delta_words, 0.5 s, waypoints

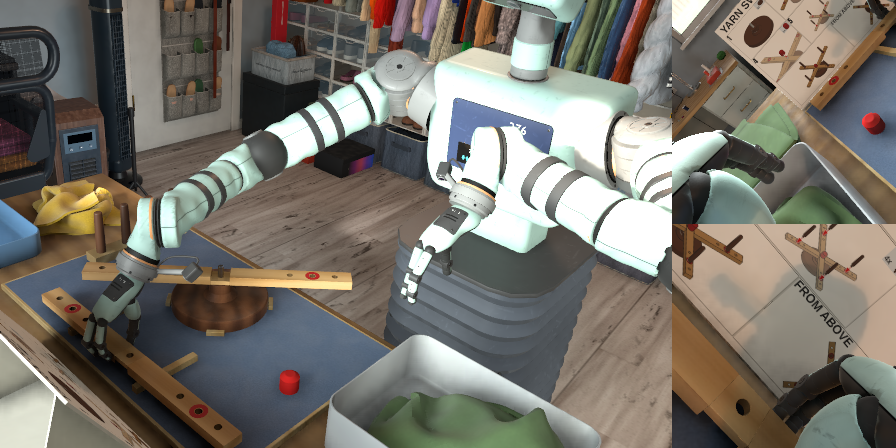R -275 640 760, 0 100 1, -64 1 -77, 27, tips 13 18 104, 18 57 105, 3 58 105. L 177 474 754, 0 100 0, 67 0 74, 81, tips 13 10 103, 18 -89 104, 3 -90 105. Base. Camera 678, 4 46 89, 100 -9 0

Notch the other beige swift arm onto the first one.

R up 13 near 1 tipnear 3 cw 1 tipright 4 close 16t502525493i500484495m501491498 L right 0
